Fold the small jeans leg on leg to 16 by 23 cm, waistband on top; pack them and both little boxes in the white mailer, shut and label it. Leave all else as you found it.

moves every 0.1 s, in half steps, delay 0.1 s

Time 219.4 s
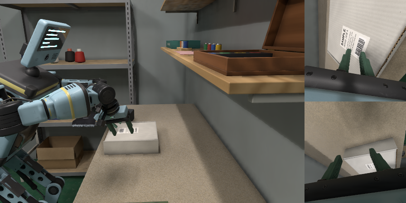C516 R474600465527590535404521519070e394561406 L457617534570571506429570494022e415578607

hold
hold
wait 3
L498500500
hold
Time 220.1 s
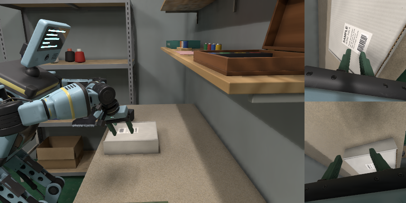C516 R474600466527590535404521519070e394561406 L456615536569572506428569494022e415577609

hold
hold
L509482520500502502506
L517462543498504504514
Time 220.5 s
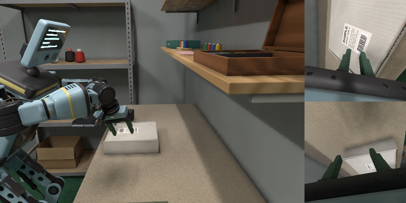C516 R474600465527590535404521519070e394561406 L456615536569572506428569494023e415577609

L520454553498504506500
L522456557500504506508
L522460563500504506500
L520464569500504506506
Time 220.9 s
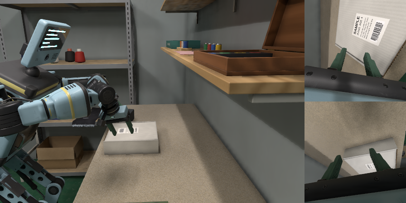C516 R474600466527590535404521519070e394561406 L461605548566575504425566496044e412573620

L520470577500506508500e468480565
L519474583500508508506
L517476587500506508500
L513480588500506508505
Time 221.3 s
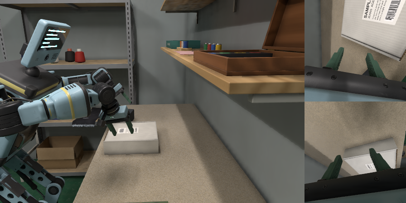C516 R474600466527590535404521519070e394561406 L465599566562579500421562499056e405569634

L511482586500506508500
L509486586502506508505
L509488582502506506500
L507492578500506506504e459494543
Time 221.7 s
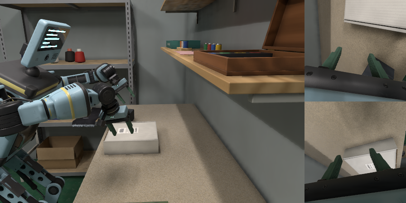C516 R474600466527590535404521519070e394561406 L467595585557582498418557503066e396568646

L504496574500506506500
L502496566500504506500
L501498540
hold
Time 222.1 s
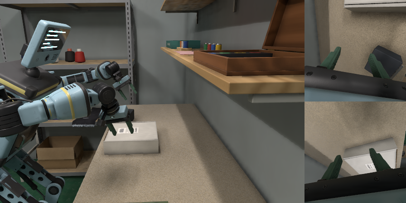C516 R474600466527590535404521519070e394561406 L468594600553585496415553506070e388568654

hold
hold
R500500500
hold
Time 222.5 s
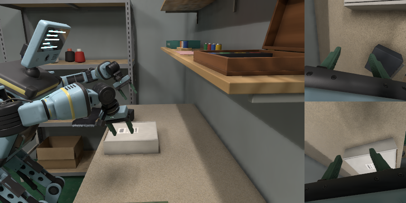C516 R474600465527590535404521519070e394561406 L468594600553585496415553507070e387568655

hold
hold
hold
hold
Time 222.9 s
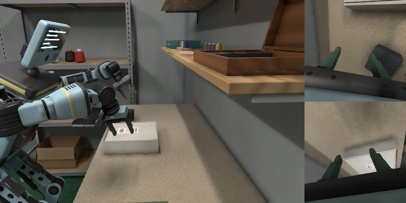C516 R474600465527590535404521519070e394561406 L468594600553585496415553506070e387568655

hold
hold
hold
hold
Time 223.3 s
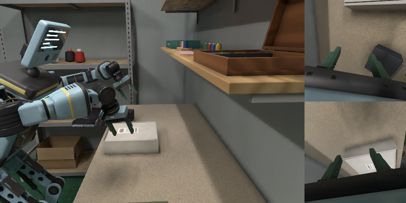C516 R474600465527590535404521519070e394561406 L468594600553585496415553506070e387568655

done
